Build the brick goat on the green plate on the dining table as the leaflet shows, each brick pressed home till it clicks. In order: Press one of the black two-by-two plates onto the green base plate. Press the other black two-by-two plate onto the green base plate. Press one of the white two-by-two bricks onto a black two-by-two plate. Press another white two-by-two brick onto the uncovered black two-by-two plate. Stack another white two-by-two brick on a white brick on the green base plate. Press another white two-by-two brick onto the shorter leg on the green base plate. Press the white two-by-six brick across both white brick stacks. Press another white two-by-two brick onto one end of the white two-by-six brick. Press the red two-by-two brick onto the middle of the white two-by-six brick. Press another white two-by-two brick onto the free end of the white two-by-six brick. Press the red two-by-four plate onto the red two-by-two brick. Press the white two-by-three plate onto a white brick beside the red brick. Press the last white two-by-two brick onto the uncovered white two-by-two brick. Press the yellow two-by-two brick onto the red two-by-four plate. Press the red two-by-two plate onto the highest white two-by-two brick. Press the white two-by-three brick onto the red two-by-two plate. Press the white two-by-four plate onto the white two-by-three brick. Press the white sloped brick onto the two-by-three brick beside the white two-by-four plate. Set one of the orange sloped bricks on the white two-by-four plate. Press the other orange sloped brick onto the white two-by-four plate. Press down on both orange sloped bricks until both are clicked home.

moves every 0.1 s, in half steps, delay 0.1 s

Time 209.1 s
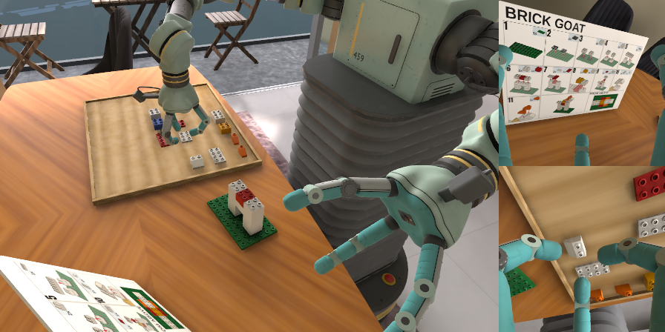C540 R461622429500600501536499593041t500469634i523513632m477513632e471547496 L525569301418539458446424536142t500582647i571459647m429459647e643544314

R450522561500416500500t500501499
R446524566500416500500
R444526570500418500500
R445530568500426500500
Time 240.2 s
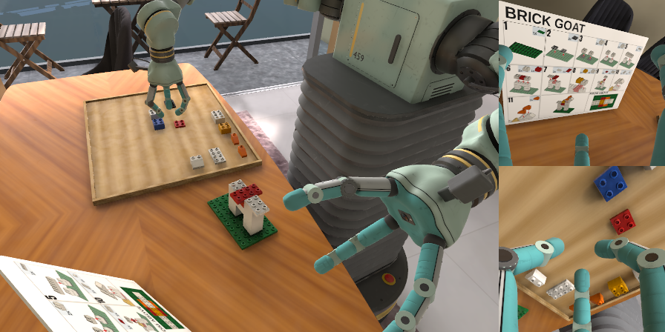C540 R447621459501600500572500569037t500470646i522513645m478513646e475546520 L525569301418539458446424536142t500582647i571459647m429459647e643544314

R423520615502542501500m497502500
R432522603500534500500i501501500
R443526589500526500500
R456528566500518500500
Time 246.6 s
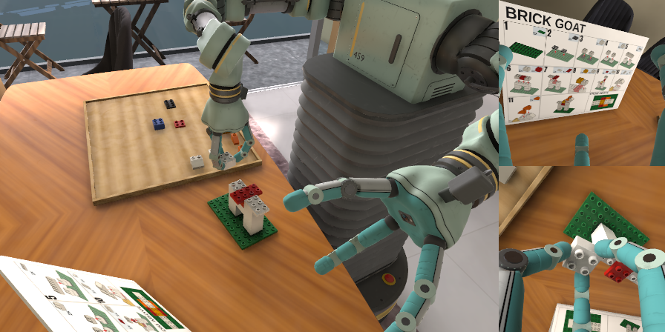C540 R493611393500600499562499421030t500480645i520512646m479513646e476552465 L525569301418539458446424536142t500582647i571459647m429459647e643543313

R537520455
R521526476t500508497m520493491
R508520492499502502500
hold
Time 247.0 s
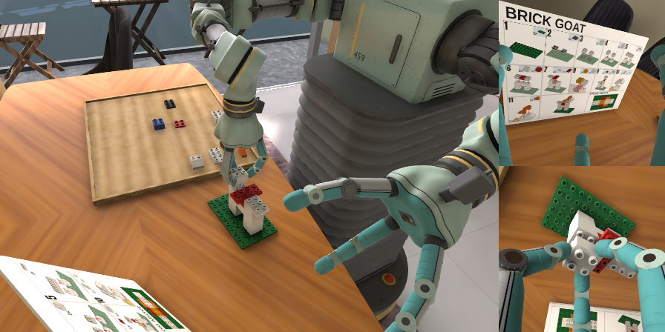C540 R499614385501600498556498417030t500479645i520512646m479513646e480555455 L525569301418539458446424536142t500582647i571459647m429459647e643543313

R501506503
hold
hold
hold
hold
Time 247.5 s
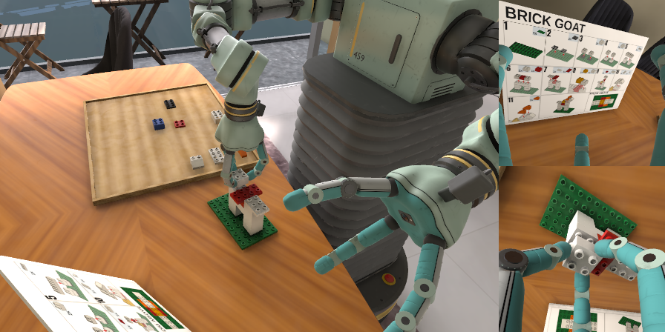C540 R499615385500600498556499417030t500479645i521512646m479513646e481556454 L525569301418539458446424536142t500582647i571459647m429459647e643543313

hold
R500500504i480494491
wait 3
R498502504501500498500
R498502506
R499504506
R499508506
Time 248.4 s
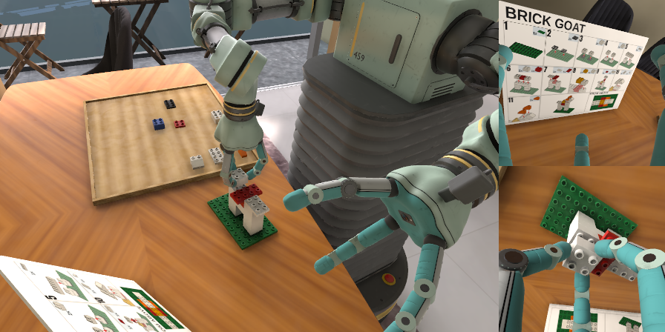C540 R499615385501600499556499417030t500479645i520512646m479513646e480556455 L525569301418539458446424536142t500582647i571459647m429459647e643543313

R500514504
R501518503
R501516503
R502512501
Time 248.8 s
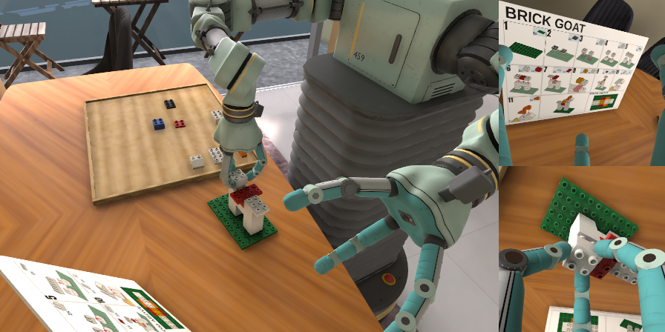C540 R498617386501600499556499417030t500479645i520512646m479513646e480557455 L525569301418539458446424536142t500582647i571459647m429459647e643543313

R502508501
R503506499
R504504502t500507497i480495491m520494490
R506504502
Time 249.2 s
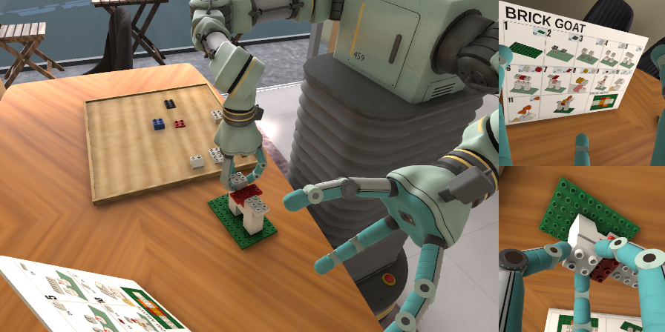C540 R499618386501600499556499417030t500479645i520512646m479513646e480558455 L525569301418539458446424536142t500582647i571459647m429459647e643543313

R505506504
R503508503
R501512503
R501518503
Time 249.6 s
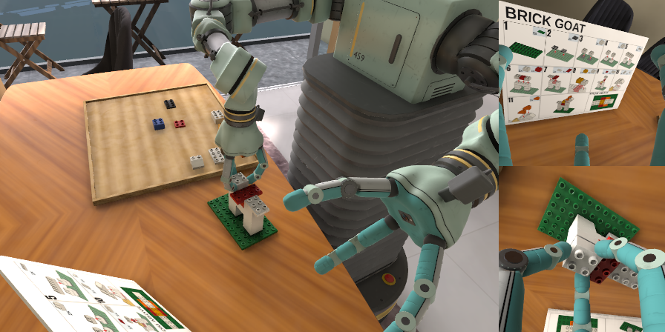C540 R499618386501600499556499417030t500480645i520512646m479513645e480558455 L525569301418539458446424536142t500582647i571459647m429459647e643543313

R501520503
R501520503
hold
hold
